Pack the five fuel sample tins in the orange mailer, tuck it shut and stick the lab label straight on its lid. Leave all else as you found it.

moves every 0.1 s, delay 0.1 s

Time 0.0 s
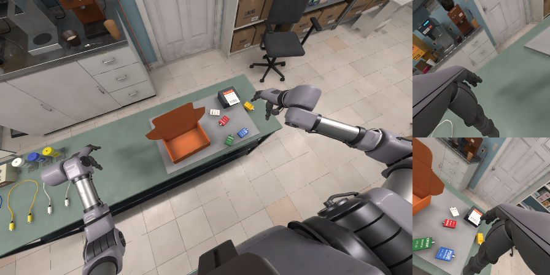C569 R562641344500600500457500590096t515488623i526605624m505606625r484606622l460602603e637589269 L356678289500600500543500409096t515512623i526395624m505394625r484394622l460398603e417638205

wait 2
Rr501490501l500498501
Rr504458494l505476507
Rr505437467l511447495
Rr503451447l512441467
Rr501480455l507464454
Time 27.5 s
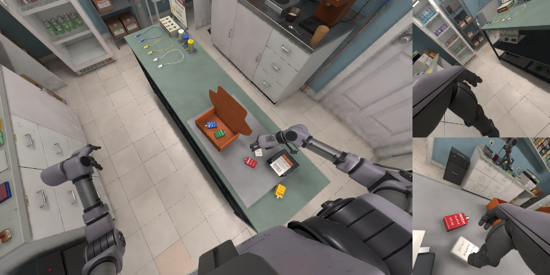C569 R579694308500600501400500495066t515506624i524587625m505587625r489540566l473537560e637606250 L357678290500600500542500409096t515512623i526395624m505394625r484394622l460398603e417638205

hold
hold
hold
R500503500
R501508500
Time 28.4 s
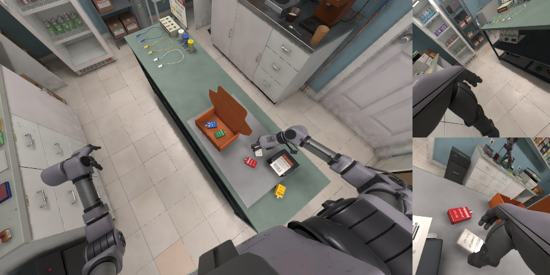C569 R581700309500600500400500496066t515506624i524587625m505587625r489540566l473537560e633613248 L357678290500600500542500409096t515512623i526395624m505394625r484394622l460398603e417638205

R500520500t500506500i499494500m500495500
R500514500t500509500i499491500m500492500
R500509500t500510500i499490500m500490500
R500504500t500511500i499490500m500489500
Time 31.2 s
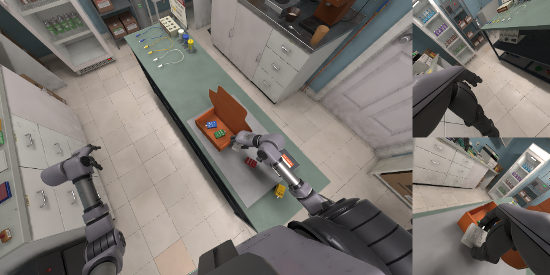C569 R541686313493599508415490552039t515519624i523573625m505574625r488542556l472540551e602643226 L358678290500600500542500409096t515512623i526395624m505394625r484394622l460398603e417638205

R466496541496527498500
R472500541496526497500
R478505538496522497500
R487508530497516498500
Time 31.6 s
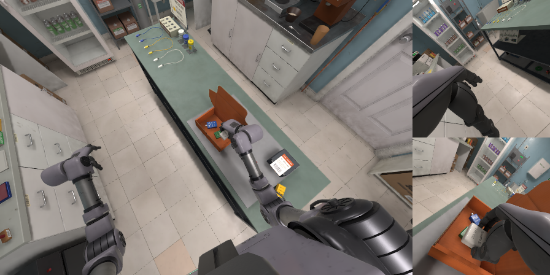C569 R526684330498600504443496582039t515519624i523573625m505574625r488542556l472540551e563653233 L357678290500600500542500409096t515512623i526395624m505394625r484394622l460398603e418638205

R494508521498511499500
R499506510499506499500
R500503504
hold
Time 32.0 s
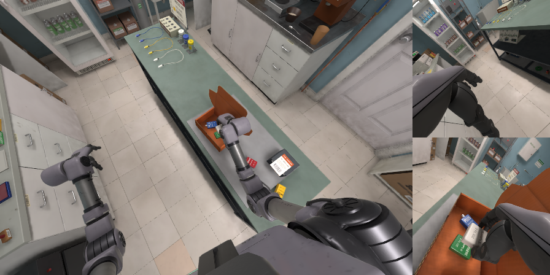C569 R522687339500600500458500591039t515519624i523573625m505574625r488542556l472540551e554652241 L357678290500600500542500409096t515512623i526395624m505394625r484394622l460398603e417638205

hold
hold
R501503500
R501507500
R501513500
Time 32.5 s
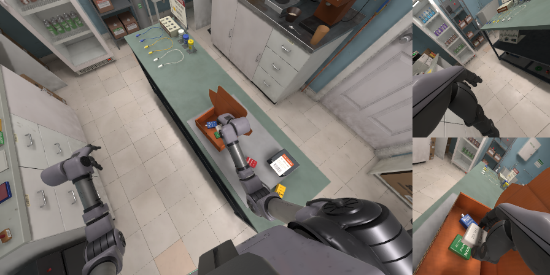C569 R523688339500600500458500591039t515519624i523573625m505574625r488542556l472540551e554652241 L357678290500600500542500409096t515512623i526395624m505394625r484394622l460398603e417638205

R501519500
R501523500
R500525500
R500522500
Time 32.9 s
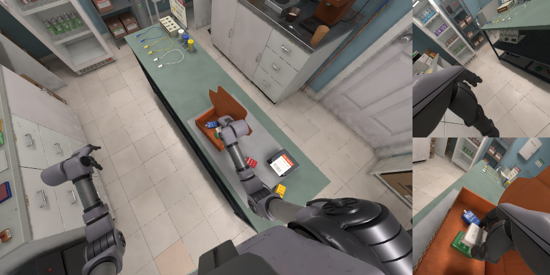C569 R523695339500600500458500591039t515519624i523573625m505574625r488542556l472540551e555652240 L357678290500600500542500409096t515512623i526395624m505394625r484394622l460398603e417638205

R500517500
R500510500
R500506500t502516497i499492498m500492498r500501500
Rt501505499i500497499m500497499r500501500
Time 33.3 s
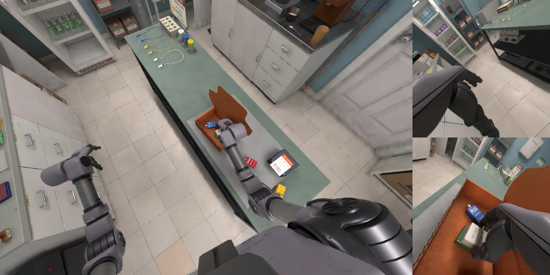C569 R523703339500600500458500591039t515519624i523573625m505574625r488542556l472540551e555652240 L357678290500600500542500409096t515512623i526395624m505394625r484394622l460398603e417638205

R500501500t500499500i500501500m500501500r500499500
Rr500499500
Ri500501500m500501500
Rt499500500i500501500m500501500
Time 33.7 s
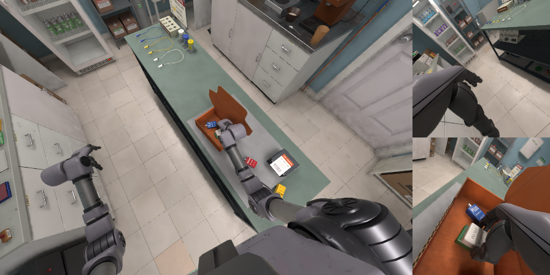C569 R523704339500600500458500591043t515517624i523575625m505575625r488542556l472540551e555652240 L357678290500600500542500409096t515512623i526395624m505394625r484394622l460398603e417638205

Rt500498500i500503500m500503500
Rt500494500i501506500m500506500r500499503l500499502
Ri501507500m500506500r500499505l500499504
Rr500498506l501498505
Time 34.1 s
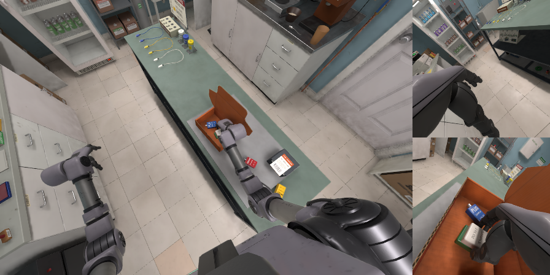C569 R523704339500600500458500591049t515514625i523578625m505578626r488542557l472539552e555652240 L357678290500600500542500409096t515512623i526395624m505394625r484394622l460398603e417638205

Rt500499500i500502500r500499506l500499505
Rl500499504
Rr500500503
hold
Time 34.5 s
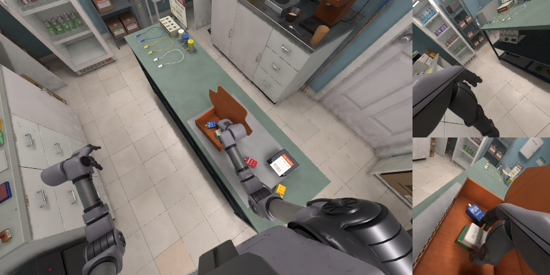C569 R523704339500600500458500591057t515511624i524583625m505582625r489540564l473538558e555652240 L357678290500600500542500409096t515512623i526395624m505394625r484394622l460398603e417638205

hold
R500496499
R500490499t500498500i500502500m500502500
R500481498t500495500i500505500m500505500
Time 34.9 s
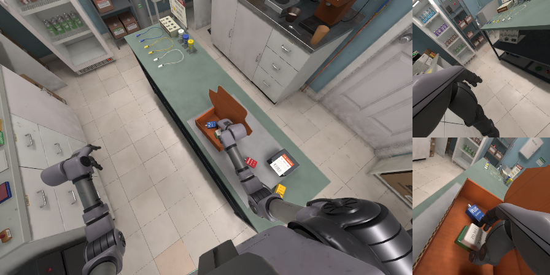C569 R523702339500600500458500591057t515511624i524583625m505582625r489540566l473537559e555652240 L357678290500600500542500409096t515512623i526395624m505394625r484394622l460398603e417638205

R501474496500501501500
R504472487500504501500
R509474477501507501500
R515483465501510501500
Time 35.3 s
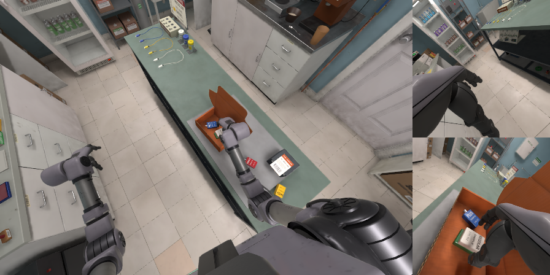C569 R524691335499600501462499593066t515506624i524587625m505587625r489540566l473537559e555652237 L357678290500600500542500409096t515512623i526395624m505394625r484394622l460398603e417638205

R522491458501513501500
R530497454500517502500
R535501455500521502500
R539504461499522501500
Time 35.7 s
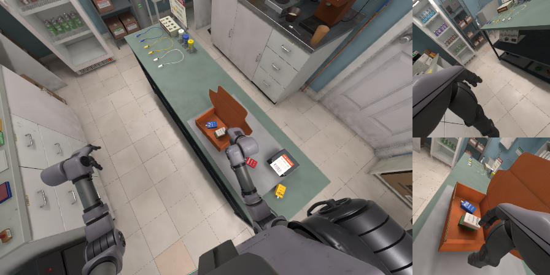C569 R535687317497600503484497599066t515506624i524587625m505587625r489540566l473537559e557651217 L357678290500600500542500409096t515512623i526395624m505394625r484394622l460398603e417638205

R542506464498523500500
R545507466497524498500
R544508468497525497500
R540510472498524498500
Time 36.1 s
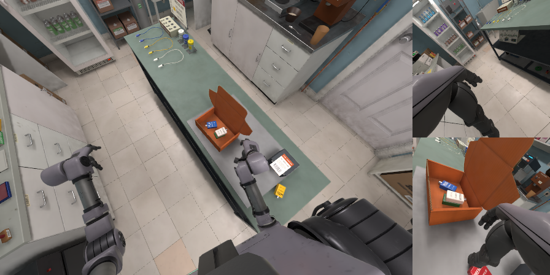C569 R553690301498600501519500598066t515506624i524587625m505587625r489540566l473537559e567646199 L357678290500600500542500409096t515512623i526395624m505394625r484394622l460398603e417638205

R534511477499523498500
R525511483499519499500
R514509490500513500500
R507506495500507500500
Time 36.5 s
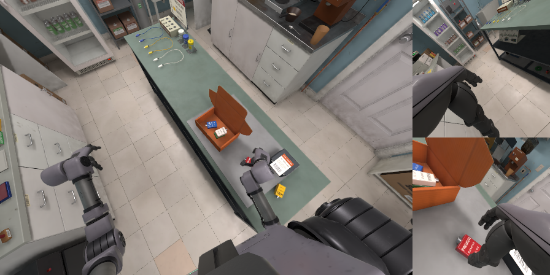C569 R566694292499600500548500588066t515506624i524587625m505587625r489540566l473537559e575642192 L357678290500600500542500409096t515512623i526395624m505394625r484394622l460398603e417638205

hold
hold
hold
R500504500
